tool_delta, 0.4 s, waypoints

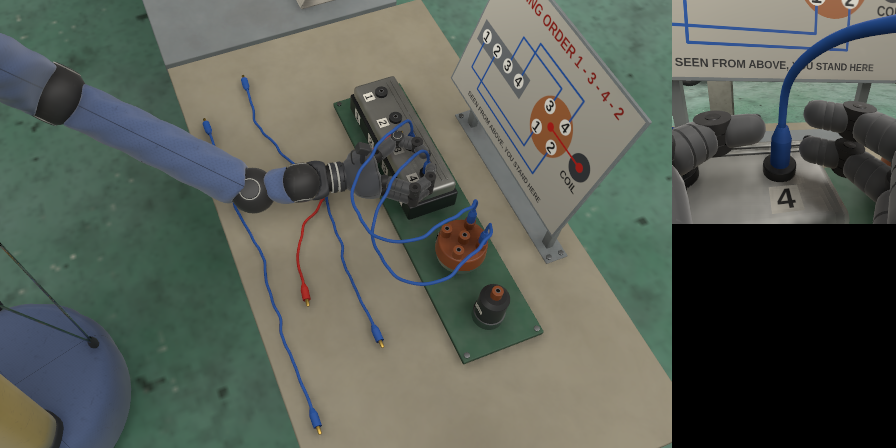R 179 1122 822, 98 1 19, 19 0 -98, 26, tips 0 -26 160, 15 24 160, -15 23 160. Base. Camera 1251, -1 85 52, 100 1 0

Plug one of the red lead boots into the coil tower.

R501499495500500500499t500501499i500500500m500500500 B500500500
